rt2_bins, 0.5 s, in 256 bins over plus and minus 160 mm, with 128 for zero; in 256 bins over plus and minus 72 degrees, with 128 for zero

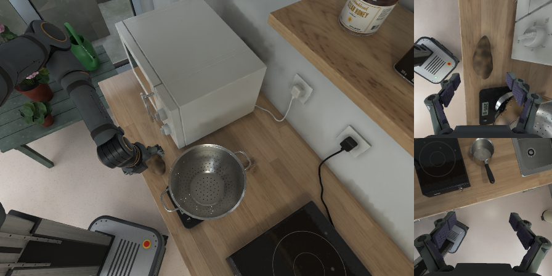R 662 -205 341, 38 19 -90, 48 -88 2, 106. L 242 355 103, 3 29 -96, 67 71 23, 94. Camera 506 117 833, -12 45 -88, 97 25 0

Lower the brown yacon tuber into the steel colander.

0 128 128 128 128 128 128 0 129 140 89 128 128 129 28
